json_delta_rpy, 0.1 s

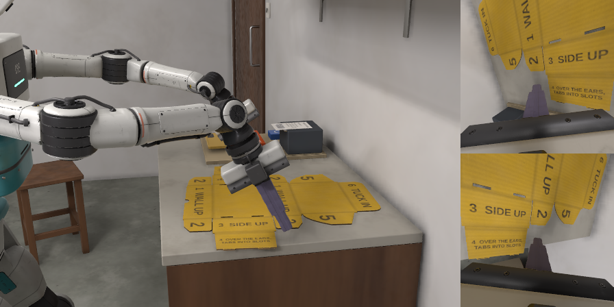R 698 -306 874, 44 -6 -90, 89 -12 44, 0. L 751 110 875, 55 -8 -83, -82 11 -56, 0. Base. Camera 433 -1237 1337, 15 94 -31, 99 -17 -2

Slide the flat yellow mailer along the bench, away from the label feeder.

{"right": {"position": {"x": -0.8, "y": 0.4, "z": -4.5}}, "left": {"position": {"x": -0.9, "y": 0.3, "z": -4.6}}}
